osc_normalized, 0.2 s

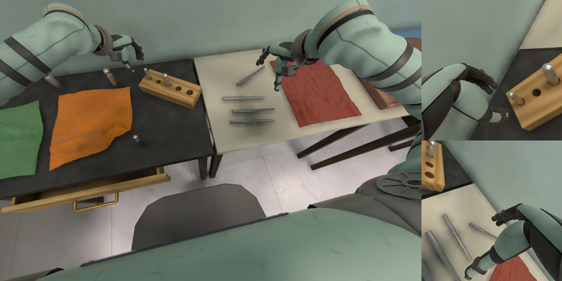R 451 -260 945, 0 0 -100, 99 17 0, 81, tips 13 -10 103, 18 89 104, 3 90 105. L 622 114 888, 1 -12 -99, -88 46 -7, 38, tips 13 -14 105, 20 -65 105, 5 -65 105. Base. Camera 150 -16 1295, 36 -11 -93, -21 -98 4

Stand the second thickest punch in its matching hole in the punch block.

[0.000, 0.000, 0.000, 0.000, 0.000, 0.000, -1.00, 0.000, 0.000, 0.000, 0.000, 0.000, 0.000, 0.000, 0.000, 0.000, 0.057, 0.264, 0.052, 0.067, 0.010, -0.061, 0.06, 0.000, 0.000, 0.000, 0.000, 0.000, 0.000, 0.000, 0.000, 0.000, 0.000, 0.000, 0.000]
